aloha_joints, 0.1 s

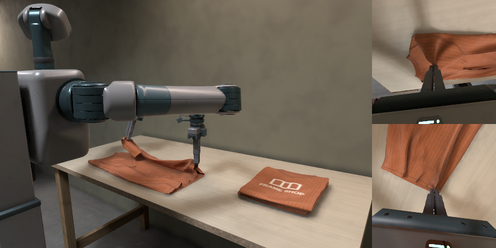R joints 88 36 -99 96 -91 81 -48, 623 -196 83, -4 0 -100, 95 31 -4, 3. L joints 91 37 -104 71 108 -98 -148, 629 323 121, -40 0 -92, 0 -100 0, 4. Torso joints 710. Base. Camera -356 -938 503, 76 62 -19, 63 -78 -3
[1.596, 0.649, -1.809, 1.233, 1.880, -1.712, -2.578, 0.03, 1.530, 0.631, -1.729, 1.670, -1.590, 1.413, -0.844, 0.02, 0.710, 0.000, 0.000, 0.000]

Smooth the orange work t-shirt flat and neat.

[1.595, 0.609, -1.821, 1.154, 1.927, -1.785, -2.612, 0.04, 1.528, 0.638, -1.729, 1.661, -1.554, 1.439, -0.708, 0.04, 0.710, 0.000, 0.000, 0.000]
